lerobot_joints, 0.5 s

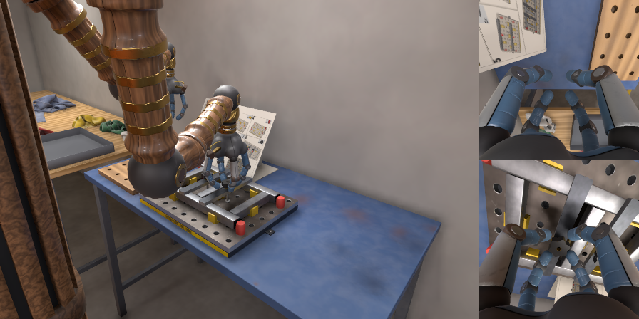R joints -62 7 37 98 -4 -103 -39, 519 0 962, 0 0 -100, 44 90 0, 46, tips 0 -33 179, 34 0 178, 0 33 179, -33 0 179. L joints 1 32 37 79 -19 -105 7, 681 512 1056, 0 0 -100, -71 -71 0, 42, tips 0 31 179, 31 0 179, 0 -30 179, -31 0 179. Torso joints 654. Base. Camera -163 -663 1454, 69 61 -39, 67 -74 1
{"right_j1.pos": -62.3, "right_j2.pos": 6.7, "right_j3.pos": 36.8, "right_j4.pos": 97.9, "right_j5.pos": -4.1, "right_j6.pos": -102.8, "right_j7.pos": -39.0, "right_grip.pos": 24, "right_thumb_x.pos": 0.0, "right_thumb_y.pos": -33.0, "right_thumb_z.pos": 178.6, "right_index_x.pos": 33.8, "right_index_y.pos": 0.5, "right_index_z.pos": 178.4, "right_middle_x.pos": -0.1, "right_middle_y.pos": 33.0, "right_middle_z.pos": 178.7, "right_ring_x.pos": -33.3, "right_ring_y.pos": -0.2, "right_ring_z.pos": 178.6, "left_j1.pos": 0.6, "left_j2.pos": 32.3, "left_j3.pos": 37.0, "left_j4.pos": 79.4, "left_j5.pos": -19.1, "left_j6.pos": -105.1, "left_j7.pos": 6.7, "left_grip.pos": 21, "left_thumb_x.pos": 0.0, "left_thumb_y.pos": 30.9, "left_thumb_z.pos": 179.1, "left_index_x.pos": 30.9, "left_index_y.pos": 0.1, "left_index_z.pos": 179.0, "left_middle_x.pos": -0.3, "left_middle_y.pos": -30.3, "left_middle_z.pos": 179.2, "left_ring_x.pos": -31.0, "left_ring_y.pos": -0.2, "left_ring_z.pos": 178.7, "t1.pos": 654.2, "forward.pos": 0.0, "left.pos": 0.0, "turn_left.pos": 0.0}

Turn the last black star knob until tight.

{"right_j1.pos": -56.5, "right_j2.pos": 6.4, "right_j3.pos": 30.2, "right_j4.pos": 97.9, "right_j5.pos": -3.4, "right_j6.pos": -103.1, "right_j7.pos": -92.6, "right_grip.pos": 24, "right_thumb_x.pos": 0.0, "right_thumb_y.pos": -32.3, "right_thumb_z.pos": 178.6, "right_index_x.pos": 34.6, "right_index_y.pos": 0.5, "right_index_z.pos": 178.4, "right_middle_x.pos": 0.4, "right_middle_y.pos": 33.0, "right_middle_z.pos": 178.2, "right_ring_x.pos": -32.9, "right_ring_y.pos": 0.3, "right_ring_z.pos": 178.5, "left_j1.pos": 0.6, "left_j2.pos": 32.3, "left_j3.pos": 37.0, "left_j4.pos": 79.4, "left_j5.pos": -19.1, "left_j6.pos": -105.1, "left_j7.pos": 6.7, "left_grip.pos": 22, "left_thumb_x.pos": 0.0, "left_thumb_y.pos": 31.0, "left_thumb_z.pos": 179.1, "left_index_x.pos": 31.0, "left_index_y.pos": 0.1, "left_index_z.pos": 179.0, "left_middle_x.pos": -0.3, "left_middle_y.pos": -30.4, "left_middle_z.pos": 179.2, "left_ring_x.pos": -31.1, "left_ring_y.pos": -0.2, "left_ring_z.pos": 178.7, "t1.pos": 654.3, "forward.pos": 0.0, "left.pos": 0.0, "turn_left.pos": 0.0}
